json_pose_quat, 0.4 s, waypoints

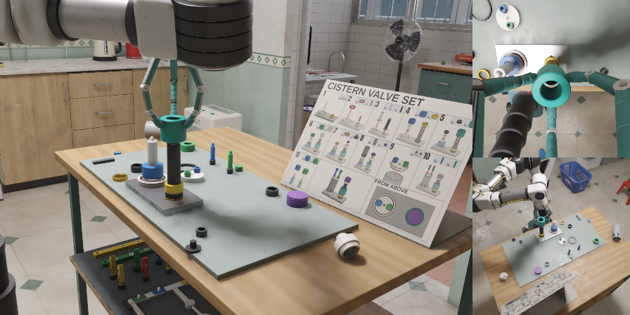R 370 -243 1004, 0 0 -100, -60 -80 0, 48, tips 0 -29 199, 26 16 199, -27 16 199. Base. Camera -204 -1025 1240, 66 68 -31, 72 -69 3
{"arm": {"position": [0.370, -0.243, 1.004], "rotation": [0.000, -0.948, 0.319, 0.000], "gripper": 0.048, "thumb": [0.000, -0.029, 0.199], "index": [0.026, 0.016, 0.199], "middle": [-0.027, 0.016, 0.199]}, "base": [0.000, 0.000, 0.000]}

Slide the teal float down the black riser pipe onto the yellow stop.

{"arm": {"position": [0.370, -0.244, 0.962], "gripper": 0.033, "thumb": [0.000, -0.015, 0.196], "index": [0.010, 0.004, 0.195], "middle": [-0.011, 0.004, 0.194]}}
